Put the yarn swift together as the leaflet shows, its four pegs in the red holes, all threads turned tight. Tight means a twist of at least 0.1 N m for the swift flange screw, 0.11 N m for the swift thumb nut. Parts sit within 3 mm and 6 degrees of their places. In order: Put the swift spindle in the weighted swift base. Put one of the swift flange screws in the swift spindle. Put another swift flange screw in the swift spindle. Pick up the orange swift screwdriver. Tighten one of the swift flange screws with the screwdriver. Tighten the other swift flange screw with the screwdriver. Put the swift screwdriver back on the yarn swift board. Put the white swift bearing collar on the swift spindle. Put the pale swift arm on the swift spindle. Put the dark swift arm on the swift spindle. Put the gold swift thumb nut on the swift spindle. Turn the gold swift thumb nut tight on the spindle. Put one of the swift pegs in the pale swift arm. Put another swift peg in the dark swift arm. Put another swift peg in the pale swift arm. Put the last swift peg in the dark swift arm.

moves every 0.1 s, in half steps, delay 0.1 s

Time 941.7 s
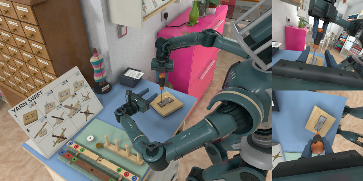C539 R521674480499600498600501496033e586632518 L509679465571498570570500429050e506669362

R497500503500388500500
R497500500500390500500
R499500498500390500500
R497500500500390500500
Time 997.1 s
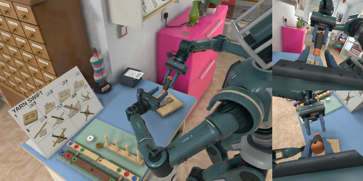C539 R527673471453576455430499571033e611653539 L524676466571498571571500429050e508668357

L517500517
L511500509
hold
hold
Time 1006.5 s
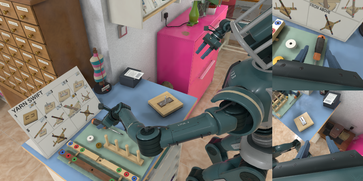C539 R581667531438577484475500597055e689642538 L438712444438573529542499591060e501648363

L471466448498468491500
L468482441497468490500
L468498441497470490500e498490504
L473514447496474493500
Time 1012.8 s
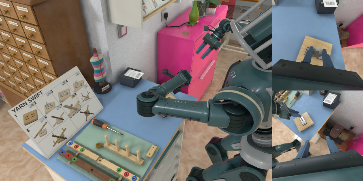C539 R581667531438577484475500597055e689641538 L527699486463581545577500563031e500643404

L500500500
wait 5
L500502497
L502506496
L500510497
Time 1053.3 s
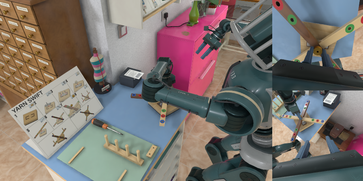C539 R581667531438577484475500597055e689643538 L528705484505599490588500548027e506636418

hold
hold
hold
hold
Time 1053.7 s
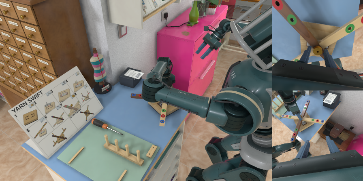C539 R581667531438577484475500597055e689643538 L528705484506599489588500548042e506637418

hold
L500500500501494502495
L500500500503488503500
L500500500504480505500
L500500500505472506500
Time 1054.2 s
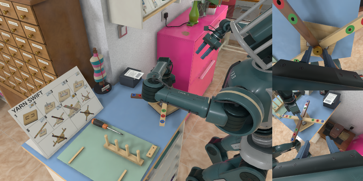C539 R581667531438577484475500597055e689643538 L528705484505599491585500553037e505636418

L498500501507468508500
L498500501507468508500
L500498500507470505500
L500498500505476503500
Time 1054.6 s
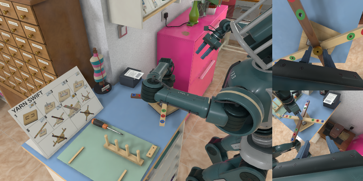C539 R581667531438576484475500597055e689643538 L528705484501600497570501571037e505635416

L498500501503484503500
L500500500503490503500
L500500500
hold
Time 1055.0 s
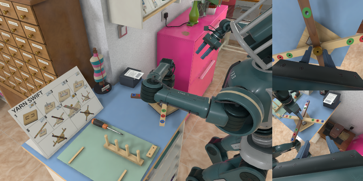C539 R581667531438577484475500597055e689643538 L528705484500600499562501578037e504635415

hold
hold
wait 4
L501500502499508498485
L501500502499544498500
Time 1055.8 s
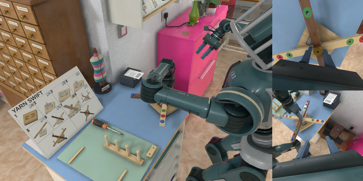C539 R581667531438577484475500597055e689643538 L528705484500600499562501578037e504635415

L500500500499582498500e500500500
L500500500502600499500
L500500500500604500500
L500500500500604500492
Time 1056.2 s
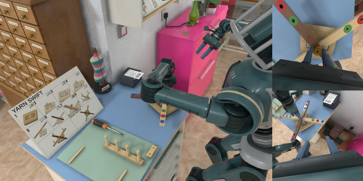C539 R581667531438576484475500597055e689642538 L528705484500600499592500539029e504635415

L501500502502604499500
L501500502502606499500
L501500502502604499500
L501502502499604498500e501496502
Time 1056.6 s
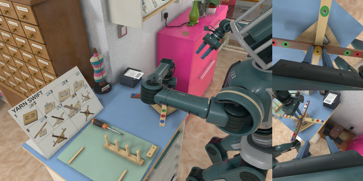C539 R581667531438577484475500597055e689642538 L528705484500600499590500456029e504637415

L501502502499604498500
L503502500500606497500
L503502500500606497500
L503502500499604498500
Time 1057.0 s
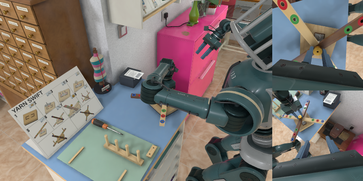C539 R581667531438577484475500597055e689643538 L528705484500600499542499409029e504636415

L503502500500604500500
L503502500500604497500
L502502499499606498500
L502502499500604500500
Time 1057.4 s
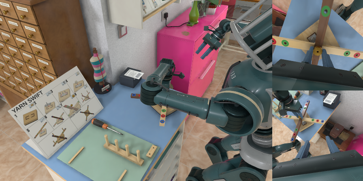C539 R581667531438577484475500597055e689643538 L528705484500600499467499405029e504638415

L502502499500604500500
L502502499499604498500e500498500
L502502499499606498500
L502502499499606498500
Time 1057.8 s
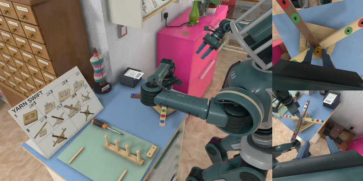C539 R581667531438576484475500597055e689642538 L528705484500600499407499463029e504638415

L502502499499598498500
L502502499499562498500
hold
hold
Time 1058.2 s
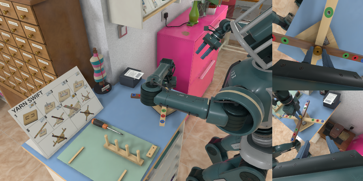C539 R581667531438577484475500597055e689642538 L528705484500600499402500517029e504639415

hold
L502502499500454500510
L502502499500408500508
L500500500500386500500e500496500
